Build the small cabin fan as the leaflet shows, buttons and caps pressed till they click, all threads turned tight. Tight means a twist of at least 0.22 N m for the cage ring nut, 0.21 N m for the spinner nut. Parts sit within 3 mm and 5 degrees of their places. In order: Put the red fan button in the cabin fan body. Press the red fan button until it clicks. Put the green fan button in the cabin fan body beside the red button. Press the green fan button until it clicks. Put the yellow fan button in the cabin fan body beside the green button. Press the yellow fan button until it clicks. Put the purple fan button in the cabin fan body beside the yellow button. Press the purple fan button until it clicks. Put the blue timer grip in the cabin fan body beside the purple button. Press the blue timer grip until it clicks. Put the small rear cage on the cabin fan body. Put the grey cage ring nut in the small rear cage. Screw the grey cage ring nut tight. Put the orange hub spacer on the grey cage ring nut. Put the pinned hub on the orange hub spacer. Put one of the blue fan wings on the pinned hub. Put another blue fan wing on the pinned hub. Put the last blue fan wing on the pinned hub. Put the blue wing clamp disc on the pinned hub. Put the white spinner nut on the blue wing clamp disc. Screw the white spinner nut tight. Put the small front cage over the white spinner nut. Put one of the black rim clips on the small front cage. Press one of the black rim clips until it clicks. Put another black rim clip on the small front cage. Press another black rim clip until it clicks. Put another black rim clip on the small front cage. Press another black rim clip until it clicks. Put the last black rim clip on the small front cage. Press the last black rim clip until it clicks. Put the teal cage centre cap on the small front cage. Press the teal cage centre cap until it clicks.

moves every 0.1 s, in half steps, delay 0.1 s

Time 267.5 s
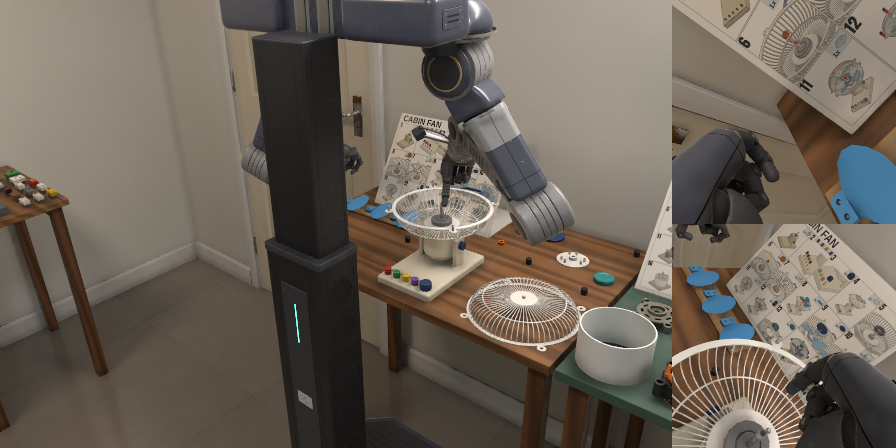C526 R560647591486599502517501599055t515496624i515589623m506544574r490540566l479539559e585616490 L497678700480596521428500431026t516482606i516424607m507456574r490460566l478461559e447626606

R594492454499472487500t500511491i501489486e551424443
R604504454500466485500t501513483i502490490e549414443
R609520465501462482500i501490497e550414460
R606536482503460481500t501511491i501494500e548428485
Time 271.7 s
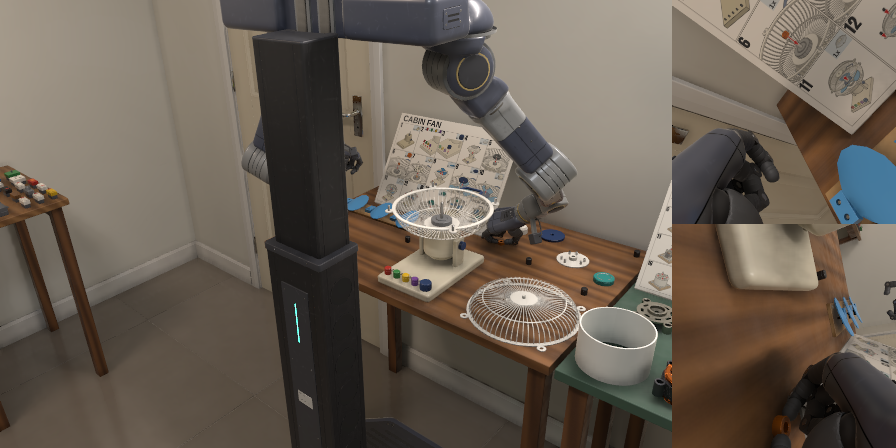C526 R602702621515587548405500531004t518532606i518560607m506543571r490541563l479539557e597615532 L497678700480596521428500431026t516482606i516424607m507456574r490460566l478461559e447626606

R496476491500504500500t499501500i500497499m500500497l500500498
R485482472500512500500r500501498l500501499
R473492453500520500500e487514421
R466494443500524500500e478514411
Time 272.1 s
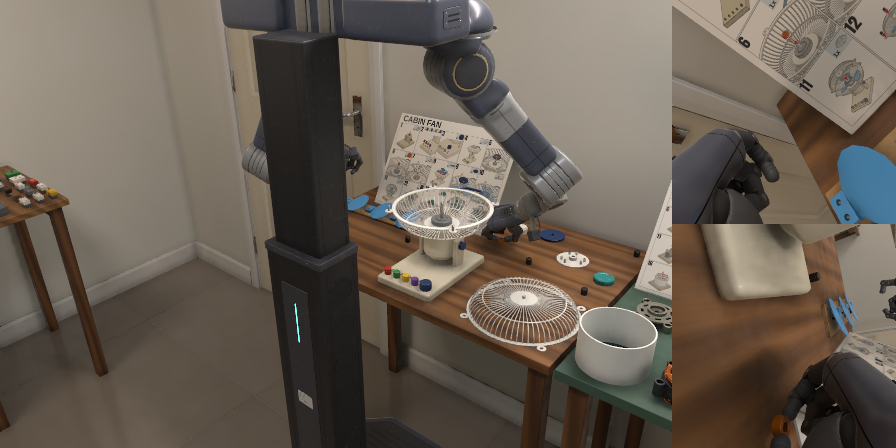C526 R600699617519587546407500537004t518532606i518560608m506543568r490541560l479540555e596616520 L497678700480596521428500431026t516482606i516424607m507456574r490460566l478461559e447626606

R465494441500524500500e470512417
R470502452500520500500e467510436
R481510467500516500500e473510459
R490516483500510500500e482508484
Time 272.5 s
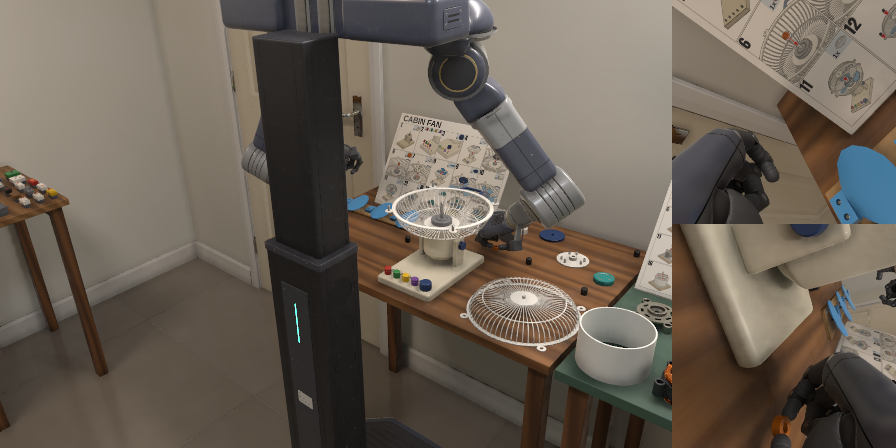C526 R594699605526586543414500552004t517532607i518560608m506543568r490541560l479541555e590619505 L497678700480596521428500431026t516482606i516424607m507456574r490460566l478461559e447626606

R495518493i500498499e489506500
R499512498t500500499i500499500
R499504498t500499500i500501500
Rt500498500i500502500
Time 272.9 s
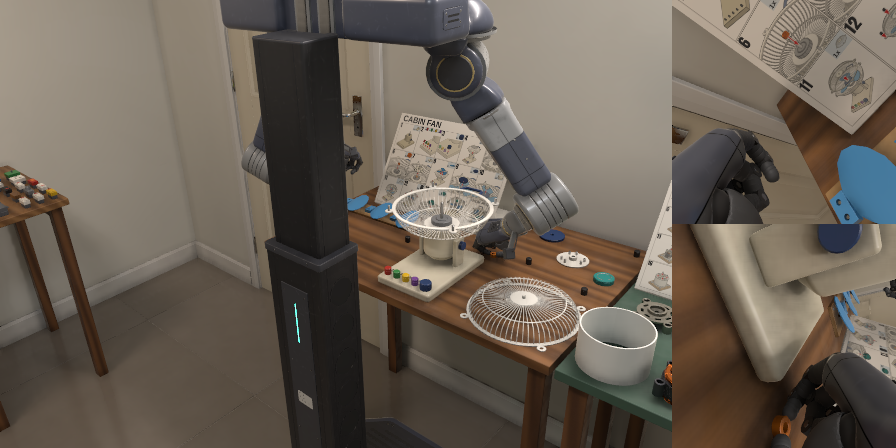C526 R593702604527586542416500554005t517532606i518560608m506543568r490541560l479541555e588619505 L497678700480596521428500431026t516482606i516424607m507456574r490460566l478461559e447626606

Rt500496501i500504500
Rt500495500i500505500
Rt500495500i499508500m500500503r500500502l500500502
Ri499507500m500500504r500498503l500498503
